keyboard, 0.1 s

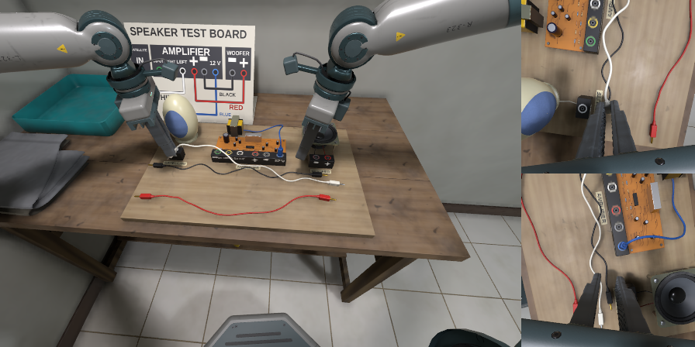R 107 381 399, -14 99 6, 39 0 92, 24. L -234 394 416, 10 99 2, 21 0 -98, 10. Camera 1290, 0 76 65, 100 0 0

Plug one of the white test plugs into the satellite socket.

R> d1 s1 k2 q1 l4 L> a2 r3 w4 i1 q1 l3 x9
